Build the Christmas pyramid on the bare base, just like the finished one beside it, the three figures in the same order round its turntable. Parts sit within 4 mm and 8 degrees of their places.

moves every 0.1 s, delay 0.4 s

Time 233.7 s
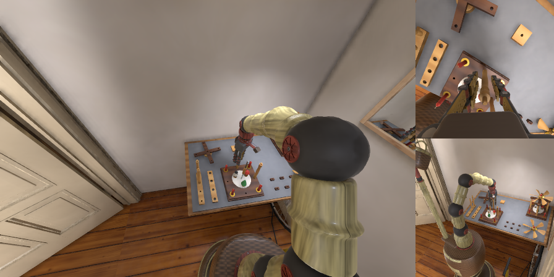C546 R547672373500600500572500569034e547543286

R459481490500510501500
R457482480500512501500
R457482475500514501500
R457483473500515501500
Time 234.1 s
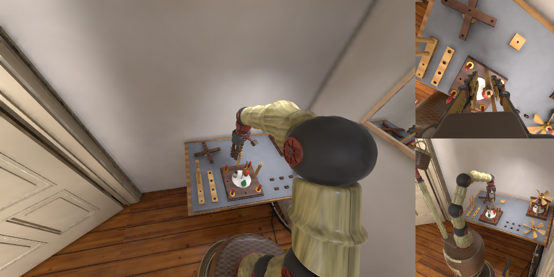C546 R540661376501600500574500568034e545541284

R458484473500515501500
R458484474499515501500
R458485473499514501500
R460486474499513501500
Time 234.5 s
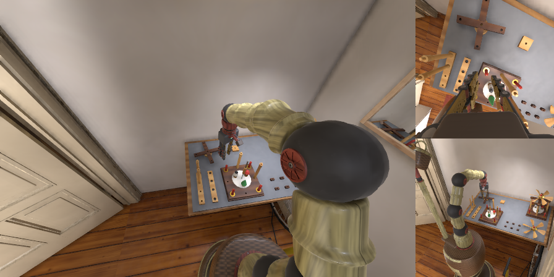C546 R522654369501600500584499554034e541538276

R464489476500513501500
R471493481500511501500
R477499485499508501500
R485509490499506501500
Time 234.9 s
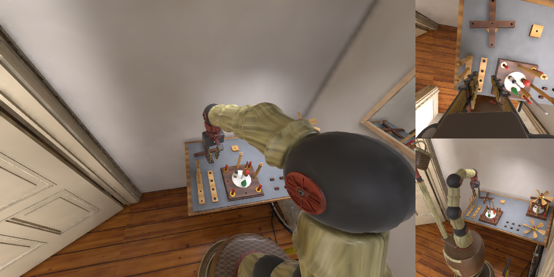C546 R501647356501600500595499532034e537535267

R492519493
R497529496500501501500
R500537498
R501540499
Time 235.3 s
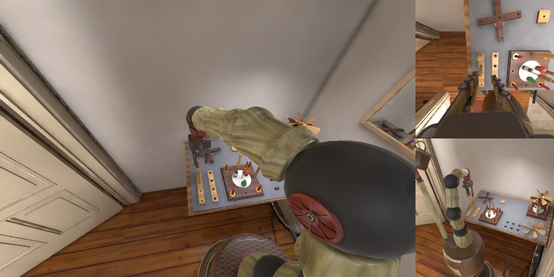C546 R490645350501600500598499519034e536535265

R501540499
R501534498
R502528498
R502518499
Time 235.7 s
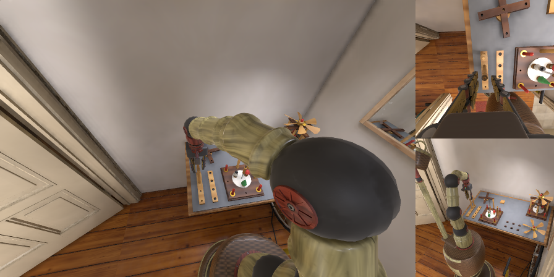C546 R487658348501600500599499515034e533537269

R501511499
R501504499
hold
R501498499
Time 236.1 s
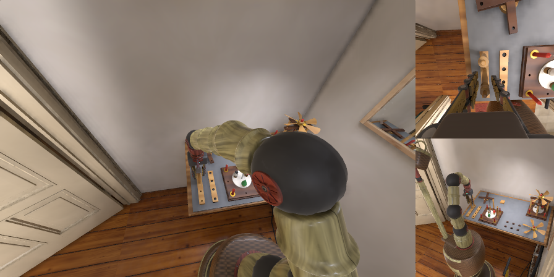C546 R488675348501600499599499516034e529542276

hold
R501499499500500500466
hold
hold
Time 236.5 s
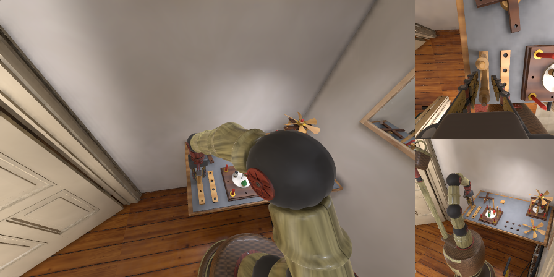C546 R488677348500600500599500516034e529542277

hold
hold
hold
hold
hold
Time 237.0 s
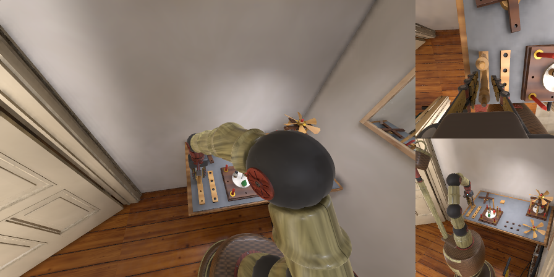C546 R488677348501600500599499516030e529542277

hold
hold
R501497499
R501492499
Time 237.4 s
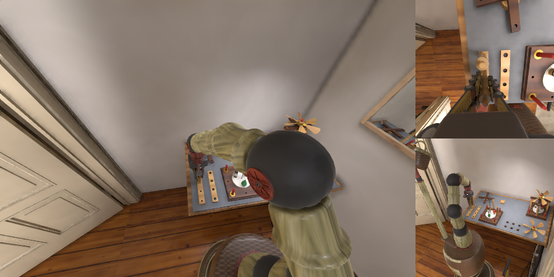C546 R488677348501600500599500516016e529542277

R501486499
R501482499
R503480498500501500500
R510479498500502500500
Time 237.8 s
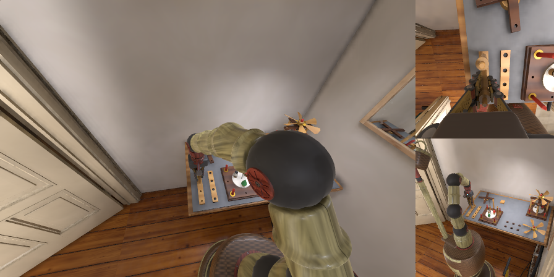C546 R488677348501600500599500516015e529542277

R520480496500503500500
R534484493500506500500
R545488491500508500500
R551491491500508500500
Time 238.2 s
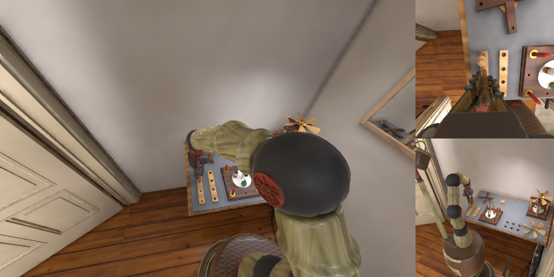C546 R488671348500600500599500515015e531540274

R553492491499509499500
R553494491499509499500
R553495490500509498500
R553495488500509498500
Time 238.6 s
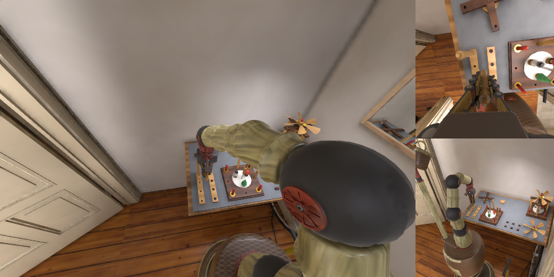C546 R501664346499600500600501507015e538537266

R552494485500509499500
R548496480500509499500
R543498477500509498500
R536501479500508498500
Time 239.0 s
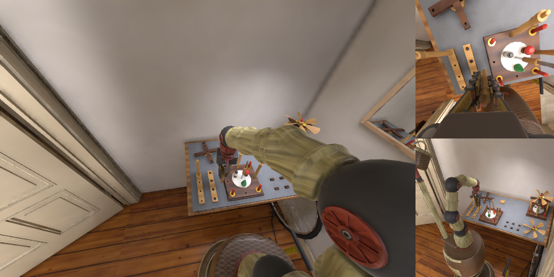C546 R525662342499600500600501492015e545534255

R530504484499507499500
R524510492499505499500
R517514498500503499500
R509514499
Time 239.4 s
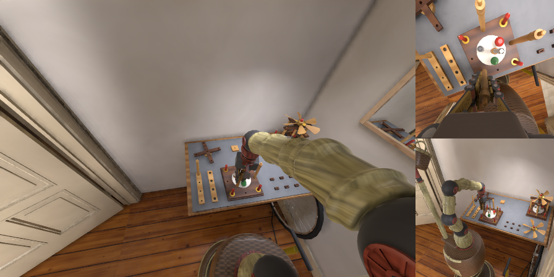C546 R542661335499600500598501480015e547534247

R504510499
R501504499
hold
R500499498
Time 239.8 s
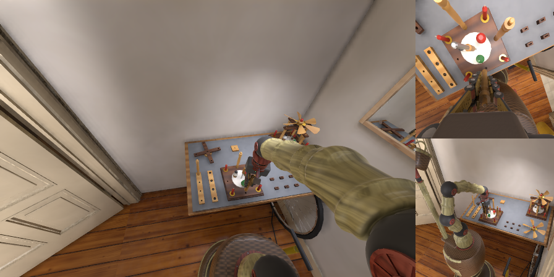C546 R553665331500600499596500473015e548534247

hold
R501500499
R501503499
R501506499500499500500
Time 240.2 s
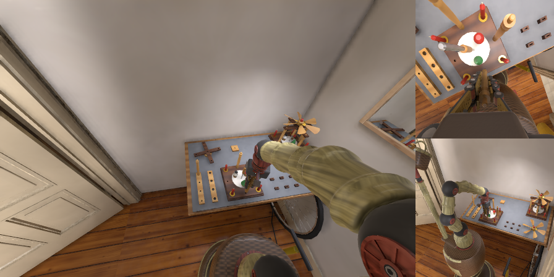C546 R553668331500600500596500472015e548535248

R501506499500490500500
R501503499500480500500
R501501499500472500500
R501501499500468500500
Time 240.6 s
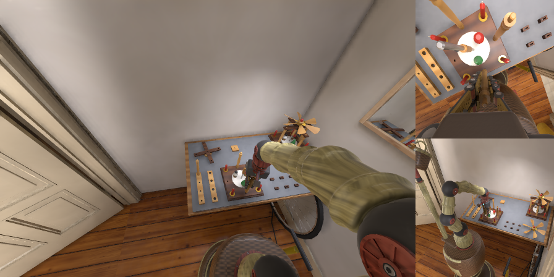C546 R553669331500600500596500473015e548535250

R501501499500468500500
R501500499500468500500
R501501499500468500500
R501501499500470500500
